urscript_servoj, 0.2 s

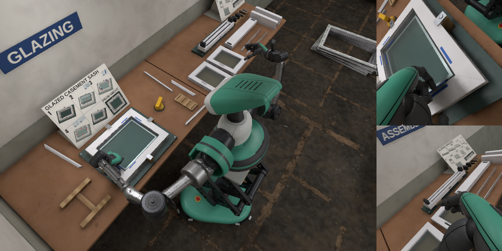R joints -16 29 99 135 81 -91 61, 252 -528 303, 78 35 -52, 41 -91 0, 96, tips 15 -12 123, 21 106 124, 4 106 125, -13 107 122, -28 104 102. L joints 116 83 -111 92 111 -75 -87, 467 443 78, 13 29 -95, -3 96 29, 31, tips 16 -15 108, 16 -77 107, 7 -44 74, -10 -40 66, -22 -39 59. Torso joints 201. Base. Camera -78 657 1263, 27 -47 -84, -82 -57 5
servoj([-0.2752, 0.5033, 1.7209, 2.3611, 1.4194, -1.5931, 1.0565]) # right
rq_move(0) # right
set_thumb([0.015, -0.012, 0.123]) # right
set_index([0.021, 0.106, 0.124]) # right
set_middle([0.004, 0.106, 0.125]) # right
set_ring([-0.013, 0.107, 0.122]) # right
set_little([-0.028, 0.104, 0.102]) # right
servoj([2.0330, 1.4404, -1.9449, 1.6006, 1.9421, -1.3106, -1.5178]) # left
rq_move(174) # left
set_thumb([0.016, -0.015, 0.108]) # left
set_index([0.016, -0.077, 0.107]) # left
set_middle([0.007, -0.044, 0.074]) # left
set_ring([-0.010, -0.040, 0.066]) # left
set_little([-0.022, -0.039, 0.059]) # left
set_torso([0.201])
set_base([0.000, 0.000, 0.0000])

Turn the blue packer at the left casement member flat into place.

servoj([-0.2758, 0.5066, 1.7204, 2.3647, 1.4186, -1.5935, 1.0623]) # right
servoj([2.0261, 1.4387, -1.9516, 1.5983, 1.9328, -1.3031, -1.5196]) # left
rq_move(167) # left
set_thumb([0.015, -0.014, 0.108]) # left
set_index([0.015, -0.082, 0.111]) # left
set_little([-0.021, -0.039, 0.059]) # left
set_base([0.000, 0.000, 0.0001])
